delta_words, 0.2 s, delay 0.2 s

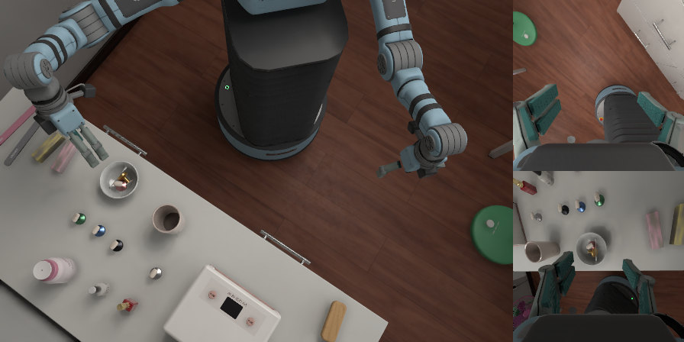R -390 851 281, 10 94 -33, -72 30 63, 80. L 386 969 260, 0 100 0, -98 0 -20, 120. Camera 1007, 0 97 26, 100 0 0

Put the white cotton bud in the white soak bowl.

R left 1 up 2 away 1 tipleft 1 L right 0
